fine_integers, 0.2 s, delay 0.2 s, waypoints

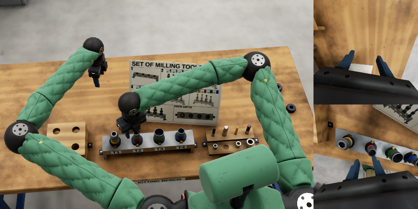R 482 328 986, 0 0 -100, 50 -87 0, 37. L 803 477 952, 0 0 -100, 97 -23 0, 65. Base. Camera -387 272 2426, 57 -3 -82, -5 -100 0
48211,32823,98581,-30329,-8074,-75,3683,80261,47657,95235,24622,19440,10,6536,0,0,0

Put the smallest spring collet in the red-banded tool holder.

45676,22945,96581,-30759,-6332,-1,3683,80252,47715,95210,24781,19301,5,6536,-25,5,0
